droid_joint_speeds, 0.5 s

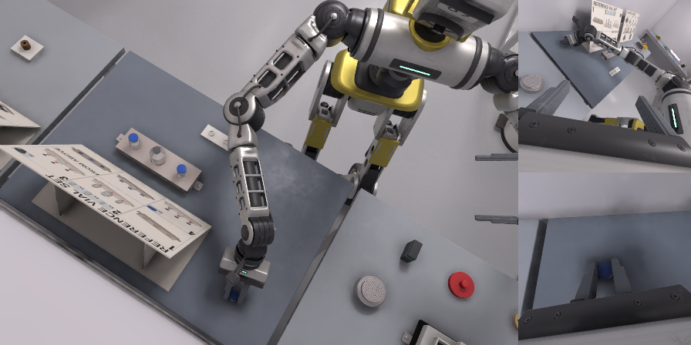R joints 66 31 -65 60 -134 57 35, 688 -267 19, 60 -4 -80, -7 -100 0, 24. L joints 58 48 -14 110 -62 88 0, 392 151 340, 8 -89 -45, -89 -26 36, 110. Torso joints 385. Base. Camera 801 -306 1088, -38 2 -92, -24 96 12

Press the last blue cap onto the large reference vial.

[-0.02, 0.35, 0.05, 0.76, -0.11, 0.46, 0.50, 0.87, 0.00, 0.00, 0.00, 0.00, 0.00, 0.00, 0.00, 0.00, 0.000, 0.000, 0.000, 0.000]
